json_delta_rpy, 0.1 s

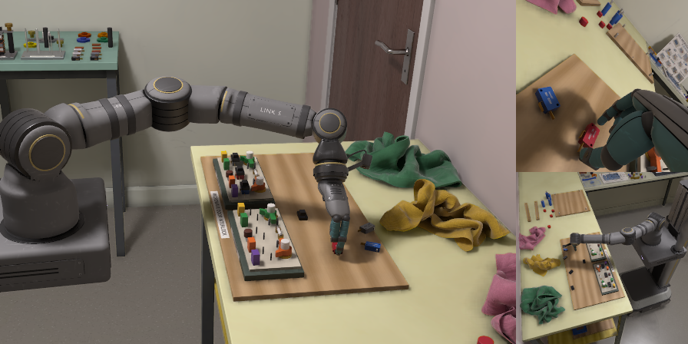R 591 -122 28, 0 0 -100, -19 -98 0, 23, tips 13 15 104, 13 64 105, 5 36 63. Base. Camera 169 -1134 676, 23 88 -43, 97 -23 4

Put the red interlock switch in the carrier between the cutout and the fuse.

{}
